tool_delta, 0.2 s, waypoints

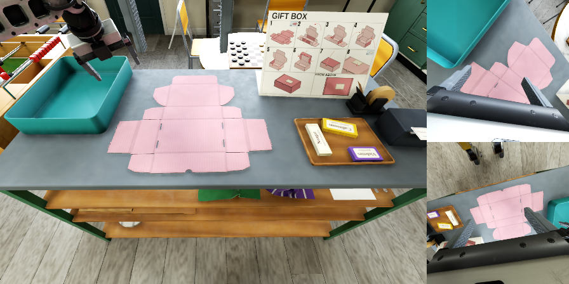R -46 126 285, 0 100 0, -100 0 0, 110. L -285 301 518, 1 94 34, 88 -18 44, 110. Base. Head 0 52. Camera 1346, 0 78 62, 100 0 0

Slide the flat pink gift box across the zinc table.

R500499500500500511500 L501498501500500500500 B500500500 E503497
